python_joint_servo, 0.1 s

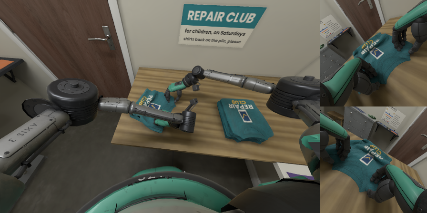R joints 72 45 -90 73 121 -52 -61, 514 -152 21, -14 10 -98, 30 95 5, 24, tips 15 26 124, 21 64 125, 4 66 125, -12 65 122, -28 68 110. L joints 79 -5 -112 92 46 -102 155, 379 -86 19, 15 -8 -98, -68 -74 -4, 19, tips 15 -29 124, 21 -61 126, 4 -64 126, -13 -65 121, -28 -67 109. Torso joints 288. Base. Head -9 49. Camera 110 -11 533, 58 -10 -81, -15 -99 1
right.servo_j([1.256, 0.778, -1.566, 1.271, 2.116, -0.908, -1.063])
right.gripper.move(0.024)
right.move_thumb(0.015, 0.026, 0.124)
right.move_index(0.021, 0.064, 0.125)
right.move_middle(0.004, 0.066, 0.125)
right.move_ring(-0.012, 0.065, 0.122)
right.move_little(-0.028, 0.068, 0.110)
left.servo_j([1.376, -0.082, -1.948, 1.605, 0.809, -1.780, 2.700])
left.gripper.move(0.019)
left.move_thumb(0.015, -0.029, 0.124)
left.move_index(0.021, -0.061, 0.126)
left.move_middle(0.004, -0.064, 0.126)
left.move_ring(-0.013, -0.065, 0.121)
left.move_little(-0.028, -0.067, 0.109)
torso.move(0.288)
base.move(0.000, 0.000, 0.000)
head.move(-0.150, 0.861)

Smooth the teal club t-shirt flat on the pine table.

right.servo_j([1.255, 0.775, -1.569, 1.263, 2.113, -0.911, -1.062])
right.gripper.move(0.017)
right.move_thumb(0.015, 0.029, 0.125)
right.move_index(0.021, 0.060, 0.125)
right.move_middle(0.004, 0.062, 0.125)
right.move_ring(-0.012, 0.060, 0.122)
right.move_little(-0.028, 0.062, 0.110)
left.servo_j([1.376, -0.081, -1.948, 1.605, 0.808, -1.777, 2.700])
left.gripper.move(0.009)
left.move_thumb(0.015, -0.033, 0.124)
left.move_index(0.021, -0.054, 0.126)
left.move_middle(0.004, -0.058, 0.126)
left.move_ring(-0.013, -0.060, 0.121)
left.move_little(-0.028, -0.062, 0.109)
